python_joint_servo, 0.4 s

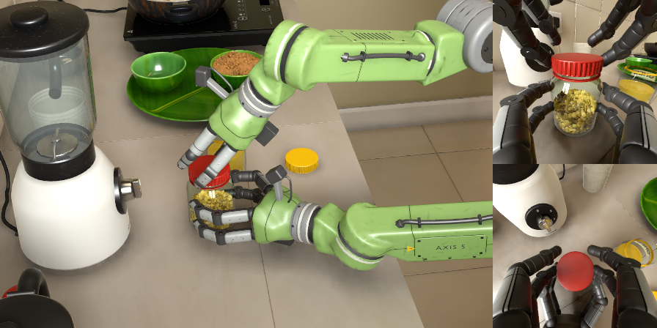R joints -21 47 38 20 2 -96 167, 774 -54 118, 53 -28 -80, -47 -88 0, 38, tips 18 -27 146, 18 27 146, -18 36 148, -18 -35 147. L joints -12 9 48 26 98 -28 3, 763 -46 44, 81 -58 -10, -58 -81 0, 65, tips 18 42 146, 18 -39 146, -18 -39 146, -18 41 147. Torso joints 623. Camera 788 890 786, -7 -81 -58, -99 11 -3
right.servo_j([-0.367, 0.827, 0.656, 0.353, 0.028, -1.677, 2.916])
right.gripper.move(0.038)
right.move_thumb(0.018, -0.027, 0.146)
right.move_index(0.018, 0.027, 0.146)
right.move_middle(-0.018, 0.036, 0.148)
right.move_ring(-0.018, -0.035, 0.147)
left.servo_j([-0.203, 0.163, 0.841, 0.450, 1.711, -0.481, 0.060])
left.gripper.move(0.065)
left.move_thumb(0.018, 0.042, 0.146)
left.move_index(0.018, -0.039, 0.146)
left.move_middle(-0.018, -0.039, 0.146)
left.move_ring(-0.018, 0.041, 0.147)
torso.move(0.623)

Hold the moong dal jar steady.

right.servo_j([-0.367, 0.825, 0.657, 0.354, 0.028, -1.679, 2.918])
right.gripper.move(0.069)
right.move_thumb(0.018, -0.043, 0.146)
right.move_index(0.018, 0.043, 0.147)
right.move_middle(-0.018, 0.052, 0.148)
right.move_ring(-0.018, -0.052, 0.148)
left.servo_j([-0.205, 0.165, 0.841, 0.449, 1.709, -0.478, 0.061])
left.gripper.move(0.050)
left.move_thumb(0.018, 0.016, 0.141)
left.move_index(0.018, 0.001, 0.134)
left.move_middle(-0.018, 0.001, 0.134)
left.move_ring(-0.018, -0.001, 0.134)
